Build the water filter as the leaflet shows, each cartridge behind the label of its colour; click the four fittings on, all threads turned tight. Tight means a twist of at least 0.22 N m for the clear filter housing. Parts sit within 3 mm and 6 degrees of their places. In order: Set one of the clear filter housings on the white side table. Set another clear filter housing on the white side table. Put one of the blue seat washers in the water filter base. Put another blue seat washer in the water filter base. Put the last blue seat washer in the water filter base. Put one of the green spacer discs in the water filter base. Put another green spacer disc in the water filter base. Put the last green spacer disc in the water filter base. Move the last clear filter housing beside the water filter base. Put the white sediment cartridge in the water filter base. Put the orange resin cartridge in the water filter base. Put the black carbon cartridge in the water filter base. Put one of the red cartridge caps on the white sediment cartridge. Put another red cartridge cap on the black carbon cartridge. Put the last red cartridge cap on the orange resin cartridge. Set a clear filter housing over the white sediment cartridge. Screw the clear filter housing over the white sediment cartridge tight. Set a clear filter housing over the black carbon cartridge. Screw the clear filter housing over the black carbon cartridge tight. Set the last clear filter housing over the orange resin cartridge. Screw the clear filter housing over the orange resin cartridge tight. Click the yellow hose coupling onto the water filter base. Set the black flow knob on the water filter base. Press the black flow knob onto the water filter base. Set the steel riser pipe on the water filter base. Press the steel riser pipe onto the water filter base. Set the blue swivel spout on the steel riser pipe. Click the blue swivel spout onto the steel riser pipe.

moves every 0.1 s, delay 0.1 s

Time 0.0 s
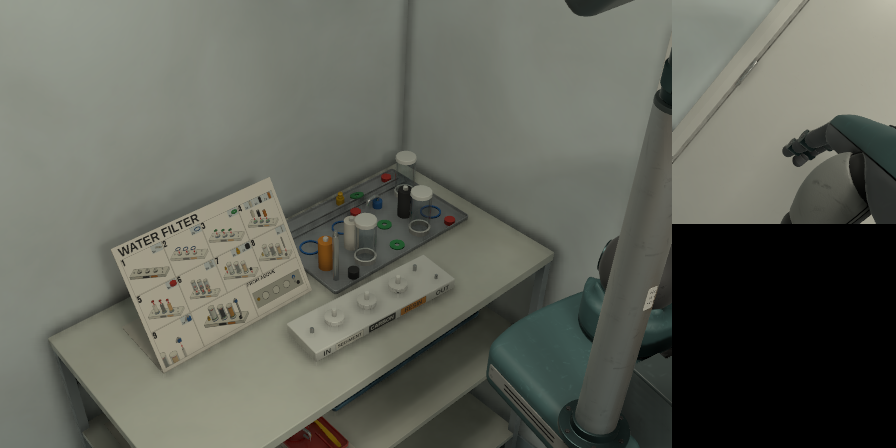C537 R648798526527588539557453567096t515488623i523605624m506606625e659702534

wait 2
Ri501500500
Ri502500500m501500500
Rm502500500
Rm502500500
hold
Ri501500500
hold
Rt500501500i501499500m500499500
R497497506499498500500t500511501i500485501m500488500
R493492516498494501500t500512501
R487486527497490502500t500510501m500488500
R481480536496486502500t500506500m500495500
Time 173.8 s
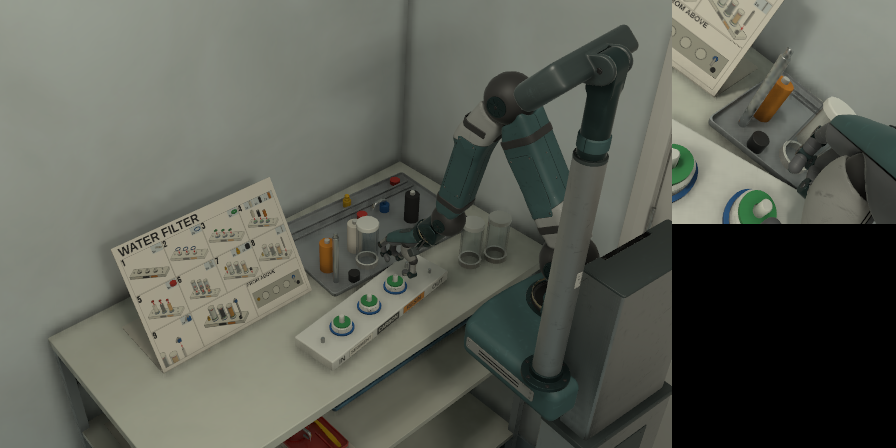C537 R533822625489599494437498578030t516516607i516578608m506544574e580688589

R500499500t500500501i500501502m500500501
Rt501496508i500507510m499501512
Rt503487515i502517516m499513534
Rt498478515i504523513m499544547
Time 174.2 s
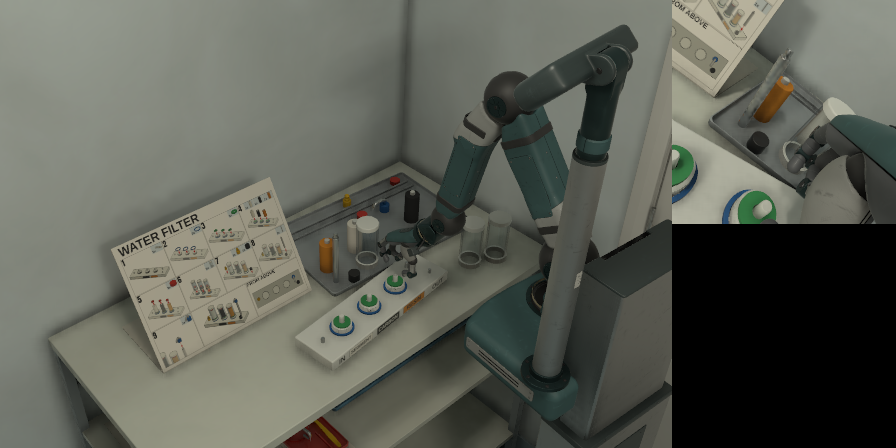C537 R533822625489599494437498578034t516513612i516583615m506543581e580687589

Rt499478508i507518506m501558538
Ri503508501
Rt500493500i504503500m501527503
Rt499496500m501511499
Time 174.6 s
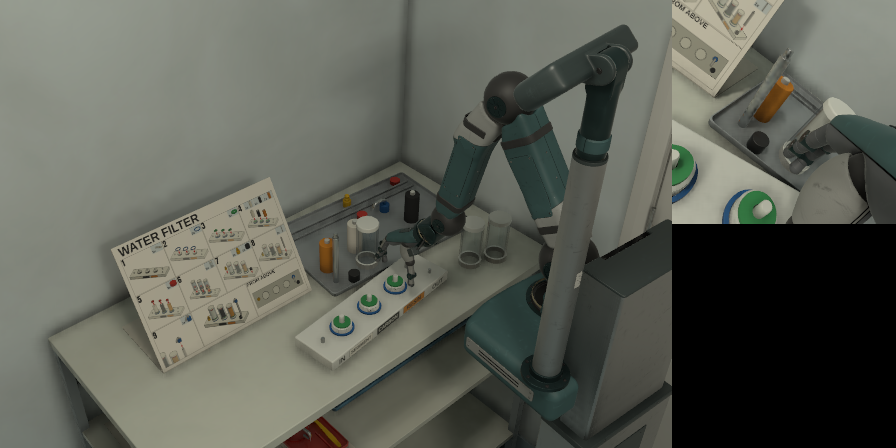C537 R533822625489599494437498578096t516490623i521605624m506599626e580687589

hold
hold
R500493501
R499483501t500502501i500499501m500499500
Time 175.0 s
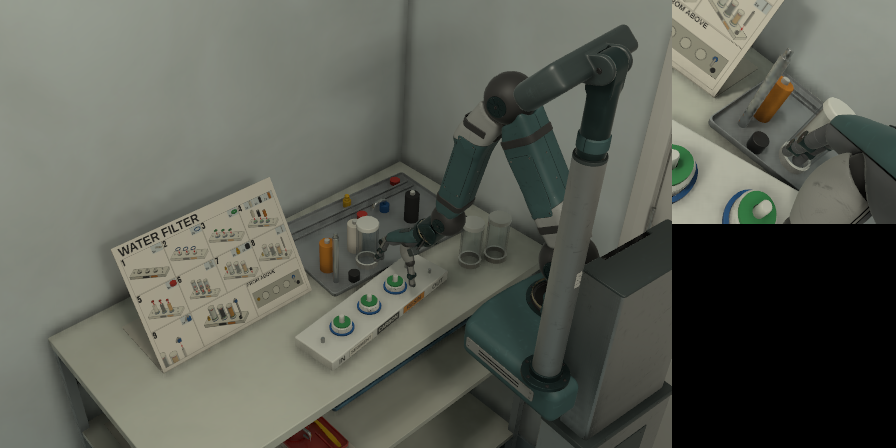C537 R533822625489599494437498578096t515488623i523606624m507607625e580687589

R497472506500500499500t500511502i500488501m500488500
R493463513t500513502i500489501
R488462522501499498500t500513501i500488500m500488500
R484466530502498497500t500504500i500496500m500495500
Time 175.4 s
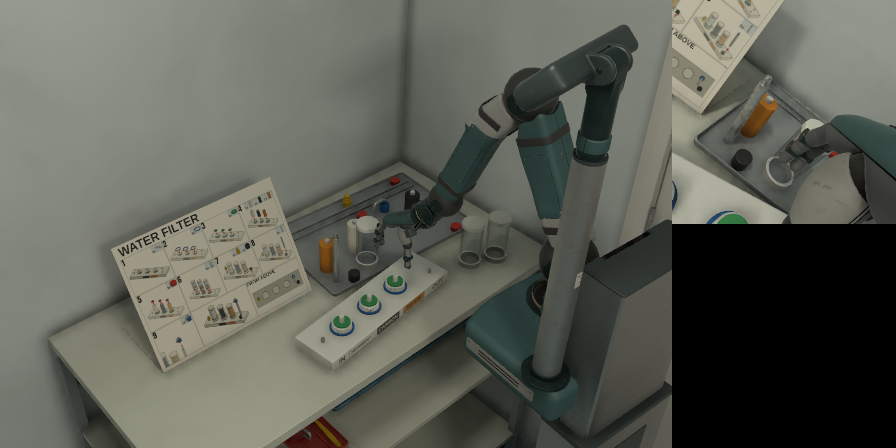C537 R530809629490599495437498578082t515498625i523595626m507596625e588682583

R480472536502497496500t500503500i500497500m500495500
R478477540502497496500m500498500
R478486541503497496500t500506500i500497500m500497500
R478495541503497496500t500501500i500499500m500499500
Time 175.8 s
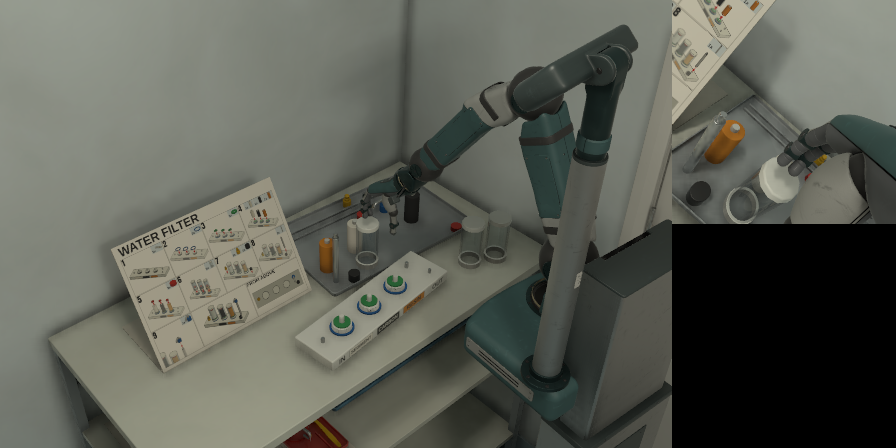C537 R522798645496600497434500575073t515503625i523591625m507591625e590682583

R483507532502497497500t500504500i500497500m500497500
R491517518t500498500i501501500m500501500
R498516507m500501500
R500508502m500501500
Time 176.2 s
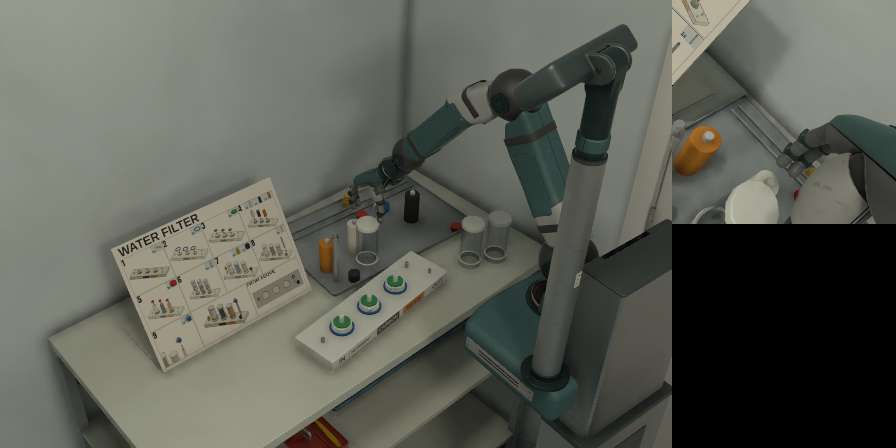C537 R516802656500600499431501573069t515505625i524589625m507590625e583687591

hold
hold
R500501500
R501508500
R501516500
